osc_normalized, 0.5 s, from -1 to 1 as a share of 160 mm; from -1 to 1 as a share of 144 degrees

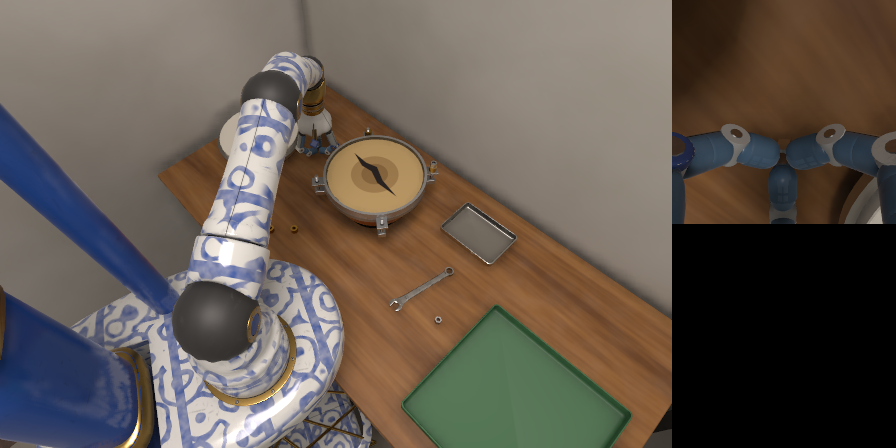R 351 535 800, -2 -1 -100, -67 75 0, 8, tips 0 -12 132, 10 5 131, -11 6 132. Base. Camera 172 -254 1642, 14 54 -83, 93 -35 -7

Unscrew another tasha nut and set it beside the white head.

[-0.013, 0.005, -0.189, 0.000, -0.002, -0.032, 0.89, 0.000, -0.020, 0.008, 0.044, 0.013, 0.025, -0.043, 0.019, 0.024, 0.000, 0.000, 0.000]
